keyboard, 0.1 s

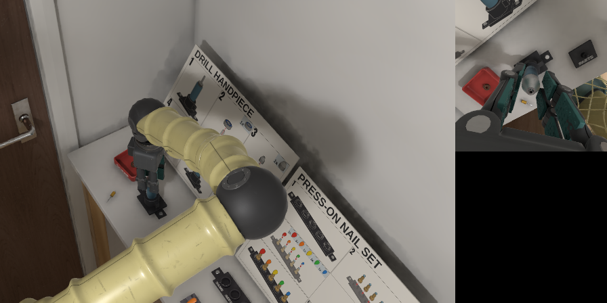R -94 1400 964, 0 100 0, -27 0 -96, 30. Camera 1505, 5 80 60, 100 -7 0

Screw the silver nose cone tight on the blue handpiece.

> q11
